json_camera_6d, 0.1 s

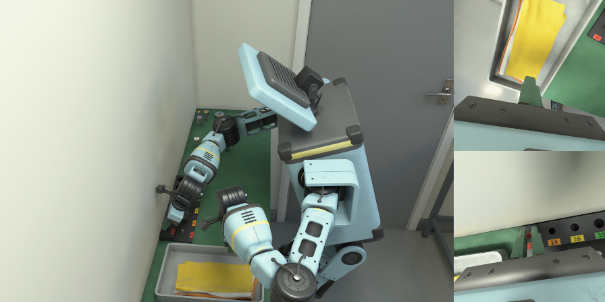R -223 267 1454, -49 69 54, 6 -59 81, 11. L 13 302 1251, 0 80 60, -8 -60 79, 0. Base. Camera 1148, 0 -80 -60
{"right": {"position": [-0.223, 0.267, 1.454], "rotation": [-0.871, -0.425, -0.245, 0.059, -0.588, 0.807], "gripper": 0.011}, "left": {"position": [0.013, 0.302, 1.251], "rotation": [-0.997, 0.051, -0.062, -0.081, -0.602, 0.794], "gripper": 0.000}, "base": [0.000, 0.000, 0.000]}

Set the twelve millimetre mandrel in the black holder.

{"right": {"position": [-0.222, 0.270, 1.457], "rotation": [-0.871, -0.425, -0.246, 0.060, -0.588, 0.807], "gripper": 0.000}, "left": {"position": [0.013, 0.302, 1.251], "rotation": [-0.997, 0.051, -0.062, -0.081, -0.602, 0.794], "gripper": 0.000}, "base": [0.000, 0.000, 0.000]}
